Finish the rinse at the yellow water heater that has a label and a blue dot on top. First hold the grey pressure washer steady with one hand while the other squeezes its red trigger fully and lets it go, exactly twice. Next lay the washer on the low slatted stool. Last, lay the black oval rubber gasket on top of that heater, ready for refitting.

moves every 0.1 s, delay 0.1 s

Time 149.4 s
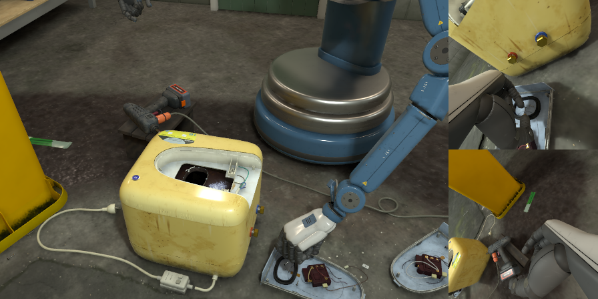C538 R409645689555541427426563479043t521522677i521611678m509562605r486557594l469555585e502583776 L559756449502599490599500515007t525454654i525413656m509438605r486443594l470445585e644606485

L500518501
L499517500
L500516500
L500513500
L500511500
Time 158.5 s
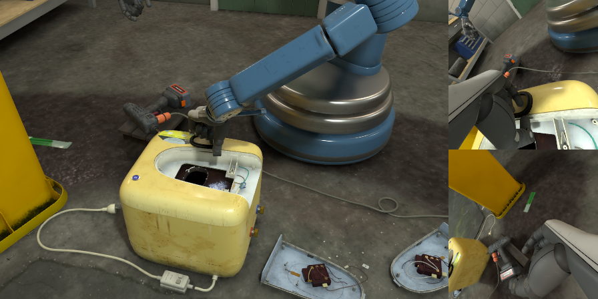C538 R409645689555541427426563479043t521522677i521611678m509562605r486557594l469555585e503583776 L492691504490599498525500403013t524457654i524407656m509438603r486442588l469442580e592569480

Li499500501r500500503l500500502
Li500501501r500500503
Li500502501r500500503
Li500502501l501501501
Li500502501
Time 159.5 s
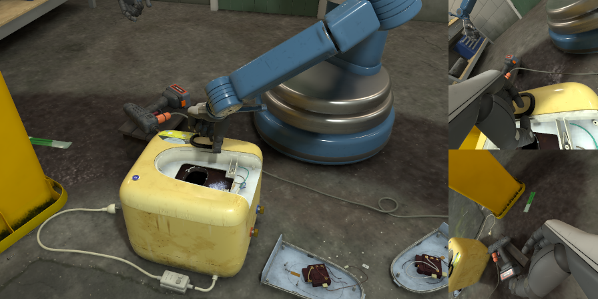C538 R409645689555541427426563479043t521522677i521611678m509562605r486557594l469555585e503583776 L492686503489599497525500403010t524456655i524410658m509438605r486443594l470444584e592567479

L511466504
L520465509e517470489
L532467514e525468487
L541469518e534470486
L547472519
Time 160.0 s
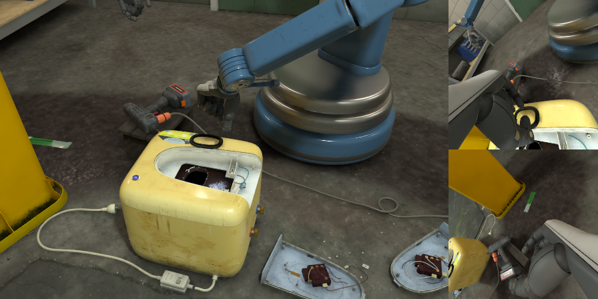C538 R409645689555541427426563479043t521522677i521611678m509562605r486557594l469555585e503583776 L502670508489599497525499403010t524456655i525410657m509438605r486443594l470445585e601552474

L546472520501500499500
L543474518
L537478516
L527484511
L517490507
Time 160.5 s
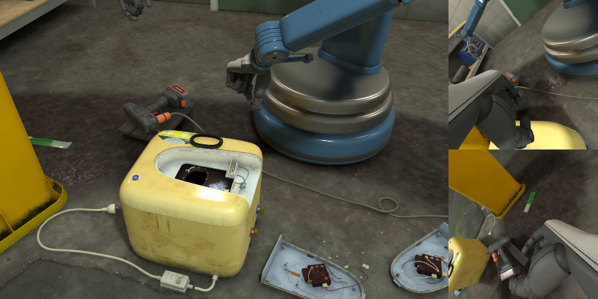C538 R409645689555541427426563479043t521522677i521611678m509562605r486557594l469555585e503583776 L523657517489599496525499403010t524456655i525410657m509438605r486443594l470445585e621539468

hold
L503499501
hold
hold
hold
hold
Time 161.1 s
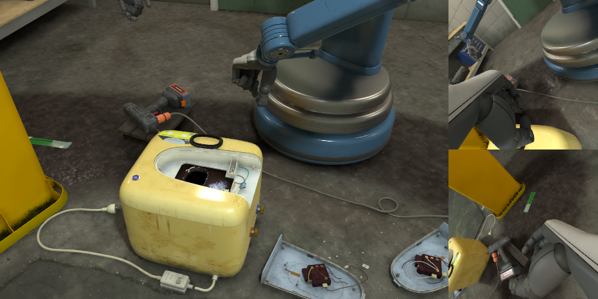C538 R409645689555541427426563479043t521522677i521611678m509562605r486557594l469555585e502583776 L526656518490599497525500403010t524456655i525410657m509438605r486443594l470445585e624537468

L501498499
hold
hold
hold
hold
hold
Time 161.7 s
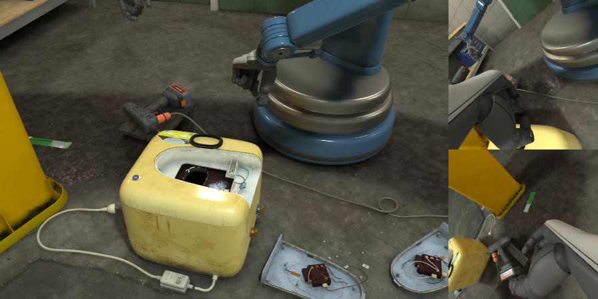C538 R409645689555541427426563479043t521522677i521611678m509562605r486557594l469555585e503583776 L526656518490599497525500403010t524456655i525410657m509438605r486443594l470445585e624537468

hold
hold
hold
hold
hold
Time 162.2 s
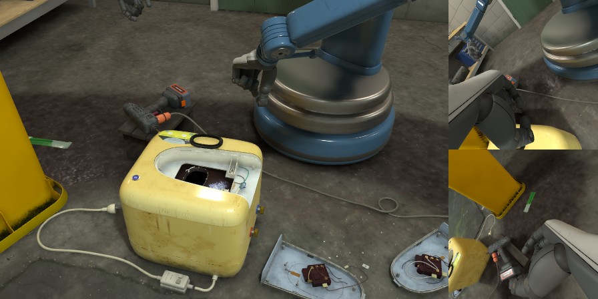C538 R409645689555541427426563479043t521522677i521611678m509562605r486557594l469555585e503583776 L526656518490599497525500403010t524456655i525410657m509438605r486443594l470445585e624537468

done
